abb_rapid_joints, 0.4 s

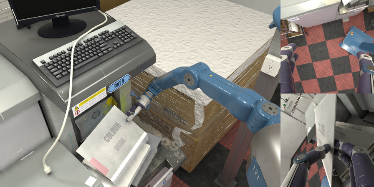R joints 95 54 50 65 -76 3, 583 -522 899, 65 64 -40, 24 -68 -69, 0, tips 0 0 143, 12 15 146, -12 13 146. L joints 172 8 77 2 -84 26, 531 247 1358, 17 -17 -97, -87 -48 -7, 126, tips 0 75 145, 12 -74 147, -12 -74 147. Torso joints 764. Camera 540 389 1938, -1 -73 -69, -100 3 -1
T_ROB_R: MoveAbsJ [95.0,54.4,49.7,64.9,-76.3,3.0], vmax, fine, tool0;
T_ROB_R: g_MoveTo 0.0;
T_ROB_R: Set_thumb [0.0,-0.3,142.6];
T_ROB_R: Set_index [11.5,14.7,145.9];
T_ROB_R: Set_middle [-11.5,13.4,146.3];
T_ROB_L: MoveAbsJ [171.8,8.3,76.7,2.0,-84.0,26.4], vmax, fine, tool0;
T_ROB_L: g_MoveTo 126.1;
T_ROB_L: Set_thumb [0.0,75.1,145.5];
T_ROB_L: Set_index [11.5,-74.1,146.5];
T_ROB_L: Set_middle [-11.5,-74.1,146.5];
Set_torso [763.9];

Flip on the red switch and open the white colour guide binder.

T_ROB_R: MoveAbsJ [102.6,58.1,55.9,56.8,-76.9,-13.4], vmax, fine, tool0;
T_ROB_R: Set_thumb [0.0,12.6,135.3];
T_ROB_R: Set_index [11.5,2.9,141.6];
T_ROB_R: Set_middle [-11.5,1.5,141.3];
T_ROB_L: MoveAbsJ [171.9,8.3,76.8,2.0,-84.0,26.4], vmax, fine, tool0;
